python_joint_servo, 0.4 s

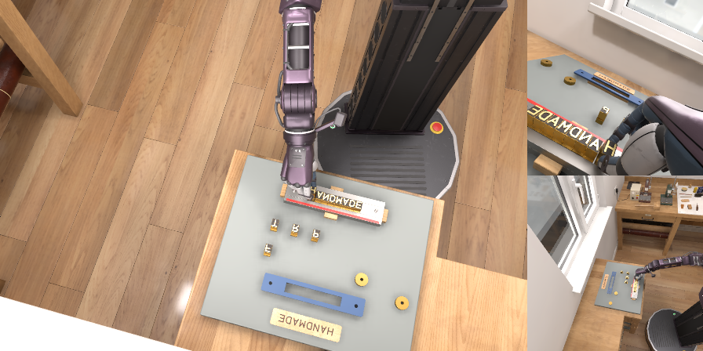R joints -24 36 7 100 44 -29 15, 383 -327 66, 24 28 -93, 95 -25 17, 6, tips 12 26 104, 13 52 105, 6 38 53, -9 36 47, -18 35 42. Torso joints 834. Base. Camera 722 -423 1071, -35 0 -94, -2 100 0
arm.servo_j([-0.415, 0.622, 0.126, 1.751, 0.763, -0.510, 0.268])
arm.gripper.move(0.006)
arm.move_thumb(0.012, 0.026, 0.104)
arm.move_index(0.013, 0.052, 0.105)
arm.move_middle(0.006, 0.038, 0.053)
arm.move_ring(-0.009, 0.036, 0.047)
arm.move_little(-0.018, 0.035, 0.042)
torso.move(0.834)
base.move(0.000, 0.000, 0.000)

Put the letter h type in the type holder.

arm.servo_j([-0.345, 0.641, 0.106, 1.748, 0.724, -0.692, 0.335])
arm.gripper.move(0.000)
arm.move_thumb(0.013, 0.037, 0.101)
arm.move_index(0.015, 0.041, 0.101)
